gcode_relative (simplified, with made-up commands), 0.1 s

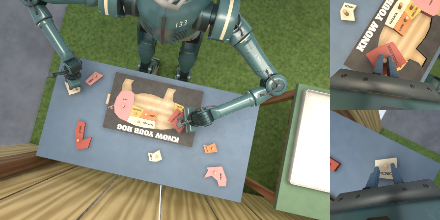R 390 -435 62, 31 -36 -88, -76 -65 0, 32. L 449 155 92, 15 -42 -90, -94 -33 -1, 12. Base. Camera 500 84 1245, -8 -1 -100, -23 97 1

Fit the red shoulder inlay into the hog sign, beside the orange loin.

T2 G91 G1 X2.6 Y-4.9 Z0.0 A0.0 B0.1 C-4.1 S6.2
